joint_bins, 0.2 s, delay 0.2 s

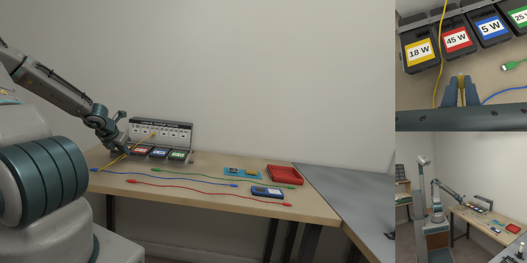R joints -90 53 -67 125 112 20 -60, 521 256 77, 65 3 -76, 4 -100 -1, 11. Torso joints 479. Base. Camera -110 -335 401, 89 38 -25, 41 -91 9

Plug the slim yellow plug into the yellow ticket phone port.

133 138 129 121 138 145 112 0 128 128 128 128
